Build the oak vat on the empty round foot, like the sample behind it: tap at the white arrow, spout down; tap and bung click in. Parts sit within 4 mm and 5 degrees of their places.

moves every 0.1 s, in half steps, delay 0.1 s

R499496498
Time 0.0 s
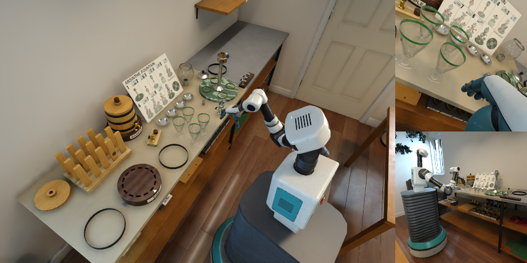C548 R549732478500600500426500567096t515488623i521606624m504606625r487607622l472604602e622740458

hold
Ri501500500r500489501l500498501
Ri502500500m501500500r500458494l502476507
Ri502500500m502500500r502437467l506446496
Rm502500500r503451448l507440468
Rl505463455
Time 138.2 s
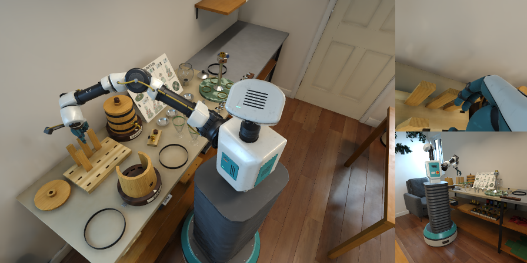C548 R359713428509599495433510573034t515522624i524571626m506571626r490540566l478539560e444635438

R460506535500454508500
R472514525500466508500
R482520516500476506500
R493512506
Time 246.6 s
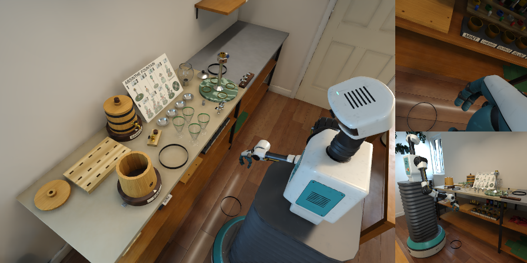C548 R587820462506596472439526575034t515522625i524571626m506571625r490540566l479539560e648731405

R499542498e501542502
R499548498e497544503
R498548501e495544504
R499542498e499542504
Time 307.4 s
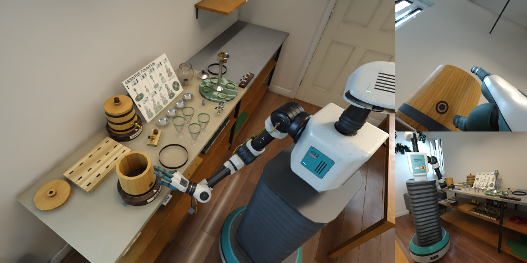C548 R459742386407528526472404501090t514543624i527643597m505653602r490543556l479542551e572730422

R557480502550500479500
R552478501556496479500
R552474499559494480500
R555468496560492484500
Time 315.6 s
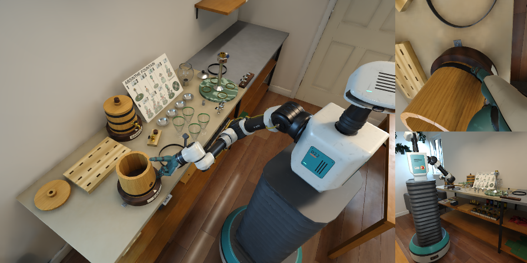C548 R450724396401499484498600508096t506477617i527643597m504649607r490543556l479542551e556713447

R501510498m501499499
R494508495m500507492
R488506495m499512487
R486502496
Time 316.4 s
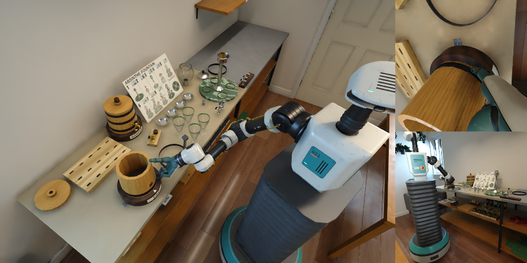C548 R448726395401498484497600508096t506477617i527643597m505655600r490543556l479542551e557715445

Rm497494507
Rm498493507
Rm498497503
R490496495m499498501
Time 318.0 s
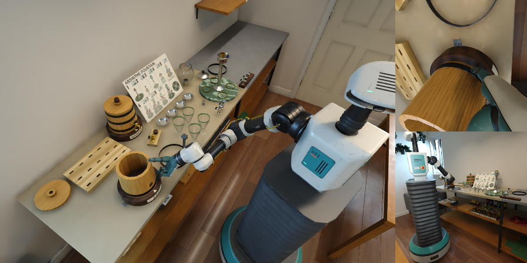C548 R448725396401501484499600508096t506477617i527643597m504656600r490543556l479542551e555714445

Rm500504493
Rm501504493
Ri500500499m502503495
Ri499500500
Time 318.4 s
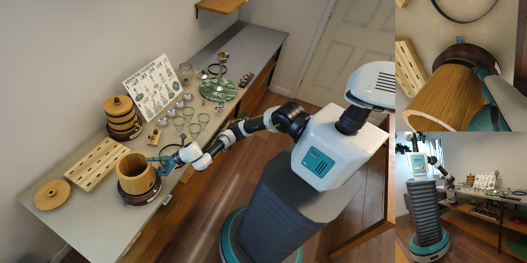C548 R446723395401499484498600508096t506477617i527644596m504661591r490543556l479542551e555714445

R499496498i499499501m502500500
R510498499i498498502m502496505
R521500502i498497503m501493509
R528500504498500501500m500493510
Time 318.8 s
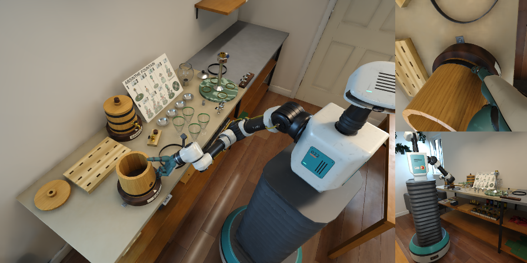C548 R448724395401498484497600507096t506477617i526642598m506658597r490543556l479542551e556714446

R531498505498500499500i501501500m498497504
R528494510496500493500m498501499
R526492511492500488500i501501499m499501498
R522490510492500488500
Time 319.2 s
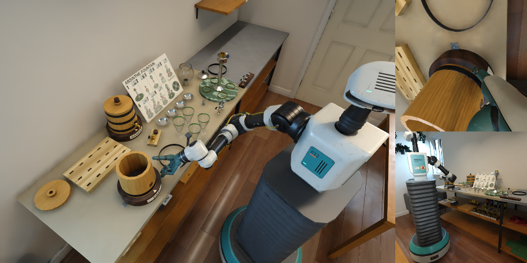C548 R453723397401501484500600505096t506477617i526643597m504654602r490543556l479542551e557710452

R519492507495500489500m500499500
R511494503498500492500m500499501
R504496499499500496500
hold
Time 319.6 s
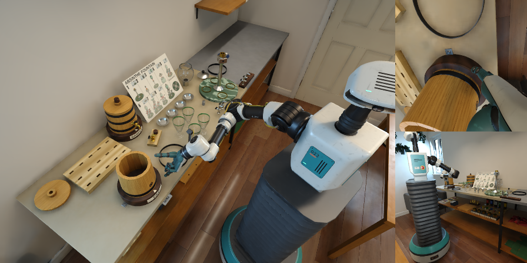C548 R456723399402507484507600501096t506477617i526643597m504653602r490543556l479542551e552695463

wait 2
Rt501498500i499498502m500499501r500500501
Rt502494497i497495505m500494504r500497514l502497505
Rt507491494i496493506m500488506r498513546l502498528
Rt507487489i496491506m500483504r496559556l496525551
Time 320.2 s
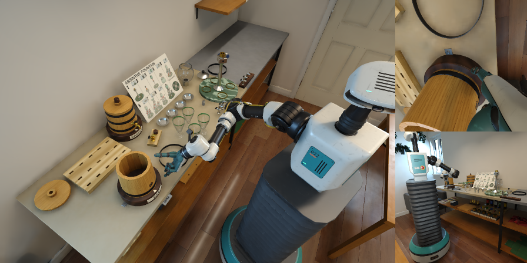C548 R456723399402507484507600501096t508475617i524640601m504649606r490540565l480539555e552695463

Rt506492492m500485501r496587532l490572537
Rt503496495i499495503r500572501l487581505
Rt502498498r502535489l493555482
Rm500499500r501511493l499522483
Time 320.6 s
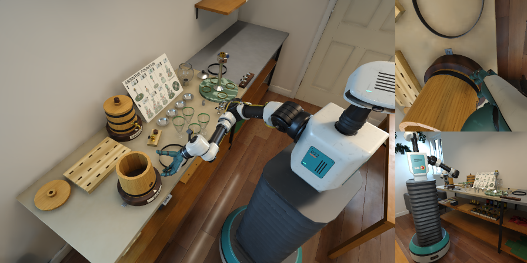C548 R456723399402507484507600501096t515464607i521631606m504631608r487624609l468612596e552695463

hold
Rl502503496
Rt499500499r500501500
R498506494t499505504i500494505m500495504r500496505l502496504
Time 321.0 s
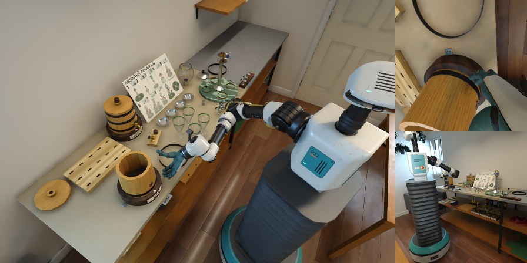C548 R456723399402507484507600501096t516463607i521630607m504630608r487630604l469624585e552695463

R491518492499498498500
R488528487496496495500t500504504m500495504r500495504
R485532486496496495500t500501500m500499500
R485532486496496495500t500511506i500493504m500497501
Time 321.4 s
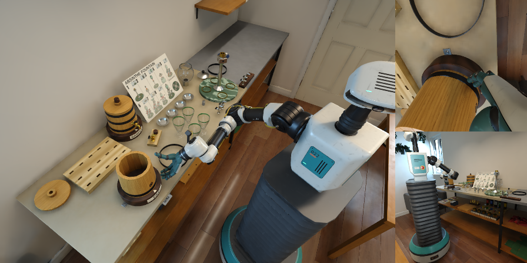C548 R454727398402509482509600500096t515468611i521625612m504625612r487626609l472618591e555704457

R487532485496496495500t500502501i500498501m500499500
R490524488t500511506i500493503m500496502
R496510493499498498500t500495498i500504498m500501501
Rt500501501i500499500m500501500
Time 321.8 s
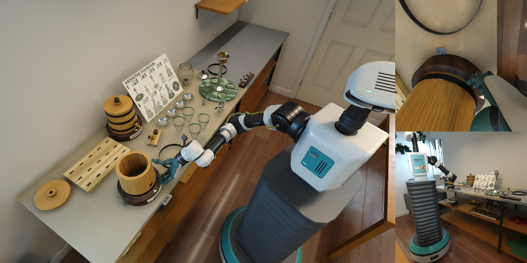C548 R452733395403511480512599498096t515474614i521620614m504623613r487625609l472618591e556709452

Rt500493497i500505498m500502500
R502498499
R501498502t500494495i500505497m500502498r500502498l499504496
R498498507498502499500m500502498
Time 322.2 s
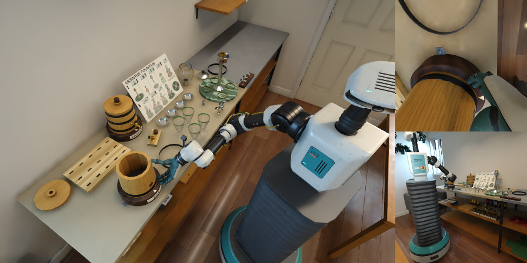C548 R451733395403512479512599498096t515470613i521624612m504625613r487625609l471618591e556709452

R497498511498504499500
R496500514498504499500
R497500511498504499500
R497500509498504499500
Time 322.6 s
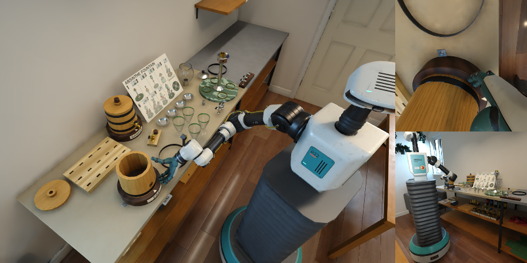C548 R451734398403512481513599496096t515467609i521626611m504626611r487627608l470622587e555706454

R493500506498502499500
R490502501
R489502497
R488502495
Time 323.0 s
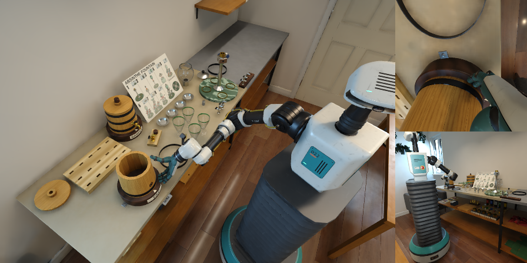C548 R449734399402513482514599494096t515467609i521625611m504626612r487627608l470622587e553705455

R488500495i500502499m500502500
R488500495i500502498
R488502495
Ri500502499
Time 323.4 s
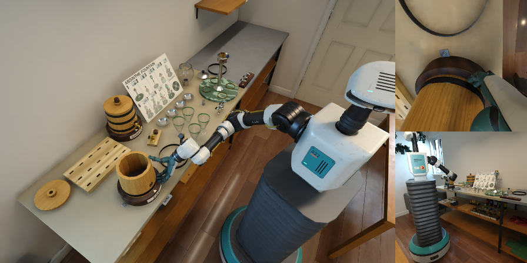C548 R448734399403514482515599494096t515467609i521626610m504627611r487627608l470622587e552706453

hold
R493502498499502504500
Ri500501499
hold
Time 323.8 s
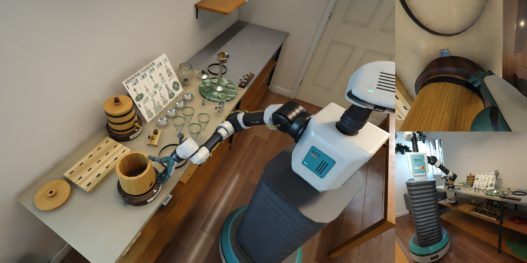C548 R447734399403515482516599495096t515467609i521626611m504627611r487627608l470622587e552706453

R493502496t500505504i500495504r500495504l501495505
R488502495i500496504
R486500496i500495504r500496504l501496504
R486500496t500498498i500495503r500496503
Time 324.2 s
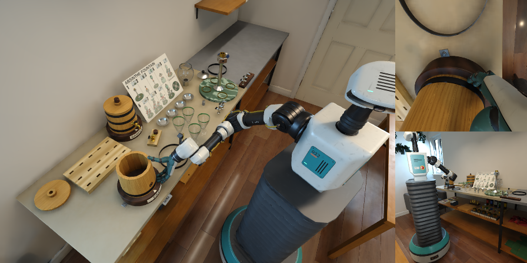C548 R447734399403516482517598495096t515470612i521625612m504627611r487623611l471617592e551706453

R486500496t500503501i500494503m500498501l500499501
R486498496
Rt500504503r500499501
hold
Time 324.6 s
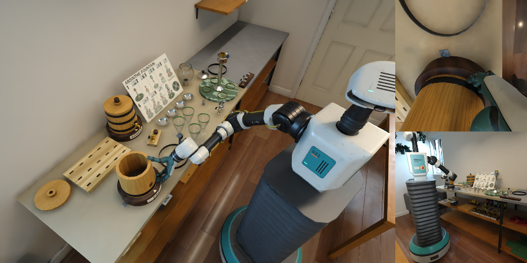C548 R447734399403516482517598495096t515470612i521625612m504627611r487622612l471616593e551706453

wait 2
Rm500497502r500498501
R488496495
R488494495
hold
R488492495
hold
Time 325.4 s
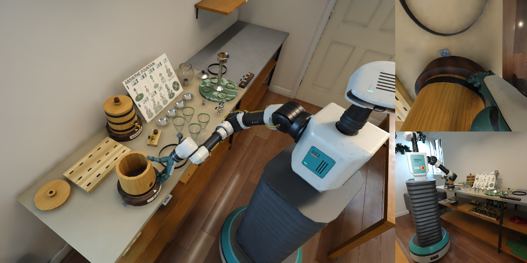C548 R447734399403516482517598494096t515471613i521625612m504628611r487622612l471616593e551705453

Ri500493504m500496502
hold
Rt500501501
hold
Ri500492504
Ri499492505m501495503l500499501
hold
R488490493i500491505
R486488494t500502501m501494503r501497502
R486484494l500499501
hold
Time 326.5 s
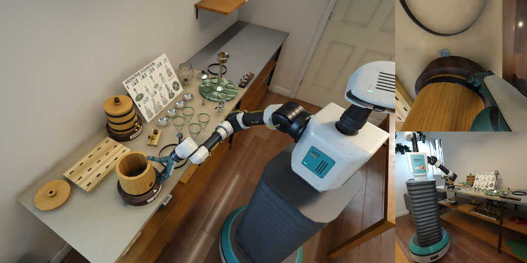C548 R447734399403517483518598494096t515471613i521625612m504628611r487622612l471615594e551705453

R488484493t500503502i500492504m500496502r500495503
hold
hold
hold
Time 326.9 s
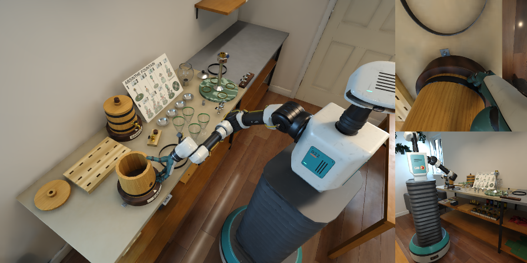C548 R447733399403516483518598495096t515474615i521625612m504628611r487623613l471614595e551705453

R490494495i500493504r500496502l500501499
R493500496t500497498i500496502m500497502r500499499l500504496
R495504497t500494496i499500500m500498501r501503496l499506494
R495504497500498508500t500494496i500501499l499507493
R497502497500496508500t500496497i500501499r500505496
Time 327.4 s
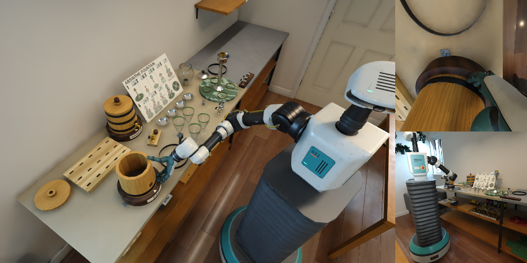C548 R447734399403515482516599495096t515470612i521625611m504627611r487624610l471619590e551705453

R498500499500496506500i500501499
R498500499500496506500r500501499
R498500499502494506500
R500500500502494506500
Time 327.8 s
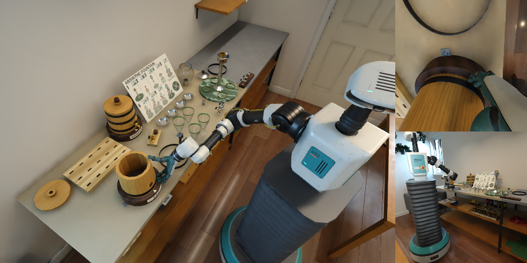C548 R447734399403514478515599495096t515467610i521626610m503627611r487627608l470622587e552703456

R500498500502494506500
R500498500502494506500
R500498500504494505500m502500501
R502498501504494505500
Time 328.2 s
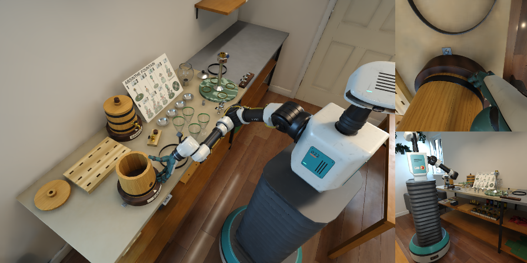C548 R448734399404512475514599496096t515467610i521626610m503626612r488627608l470622587e552700458

R502498501504494505500i500499500m503500500
R502496499502494506500
R502496499501494504500i499500500
R502496499501494504500i500501500
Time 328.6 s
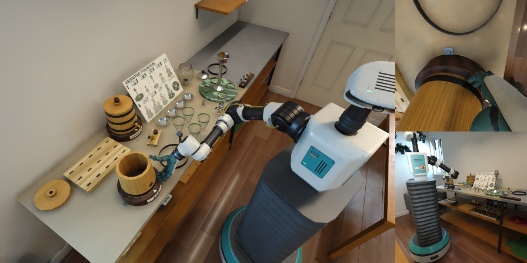C548 R448733399405510471511599498096t515467610i521625610m505626612r488627608l470622587e552697461

R504496499502494501500
R504496499502494501500
R504496499501492502500
R504498501501494502500m499501500
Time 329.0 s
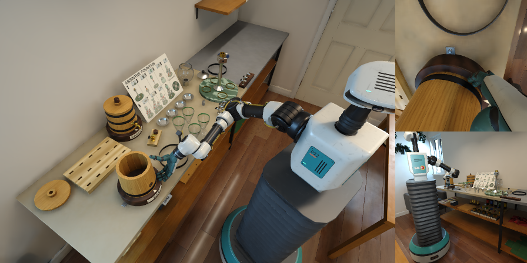C548 R449733399406509466510599499096t515467610i521626610m506626612r488627608l470622587e551693464

R502496499502494501500
R498498499
R493500496501498502500
R490500495
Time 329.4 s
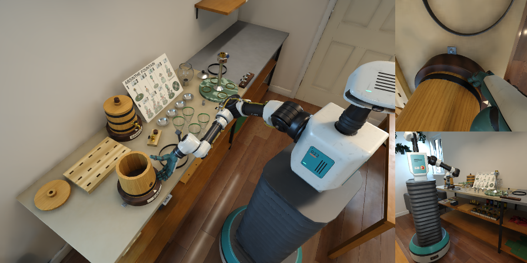C548 R448733400407509464509600501096t515467610i521626610m504626612r488627608l470622587e551692464

R490500495m499500499
R490500495
hold
hold
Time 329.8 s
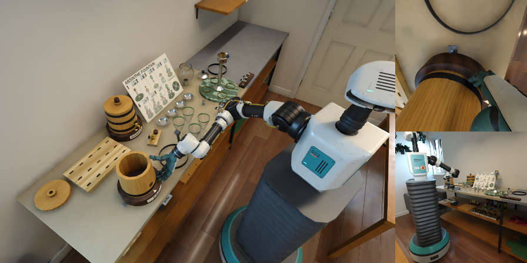C548 R448733399407510464510599501096t515467610i521627610m504626611r488627608l470622587e550694463

R493498496i500499500m499500501
R493496496
R493496496m499500501
hold
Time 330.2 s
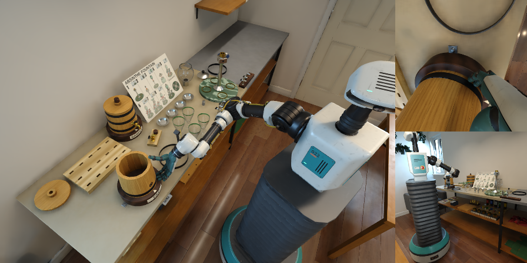C548 R447733399407511464511599501096t515467610i521627610m504628611r488627608l470622587e550693463

hold
Rt492506505
Rt493515509
Rt493518509
Rt492515506
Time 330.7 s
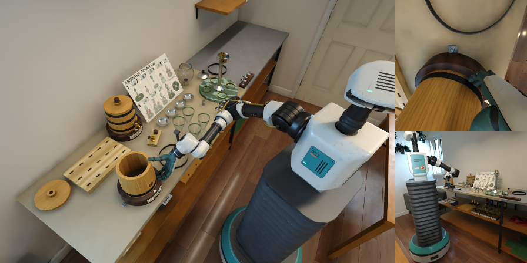C548 R447733399407511464511599501096t508476616i521627609m504628610r488627608l470622587e550693463

Rt493518507
Rt496516506i500497502
Rt500514505
Rt501514505
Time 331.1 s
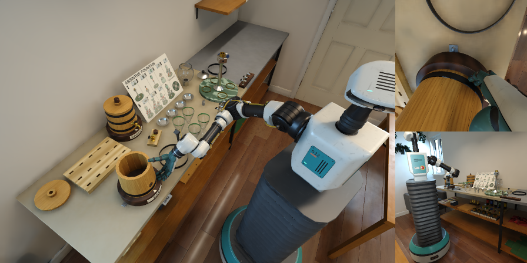C548 R447733399407510464510599501096t504479618i521628609m504630610r488627608l470622587e550693463

Ri499497502
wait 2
R493500496
R490498495
R490496495
R490494495
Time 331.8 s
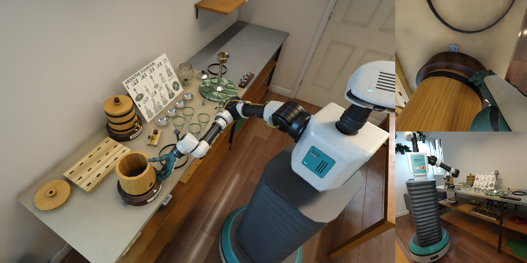C548 R447732399407510464510599501096t505480618i521628609m504630609r488627608l470622587e550693463

hold
hold
hold
R492496494
R492494494
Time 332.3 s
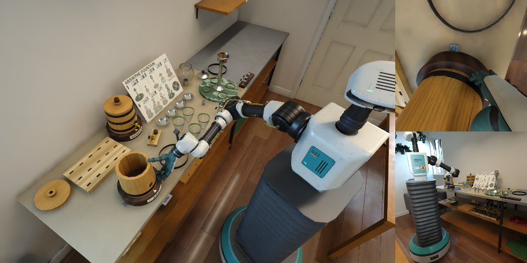C548 R447732399407510464510599501096t505481618i520629608m503632609r488627608l470622587e549692463

R492494494498500507500
R494494493m500496503
R494494493498500507500t500509503
R492492494
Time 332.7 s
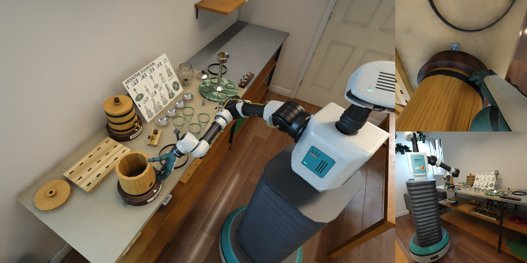C548 R447731399407509464509600501096t505484619i520630608m504633608r488627608l470622587e549692464

R493492496498502507500
R494492493m499495503
R494492493498500507500t499508503m500495503
Rt499510504
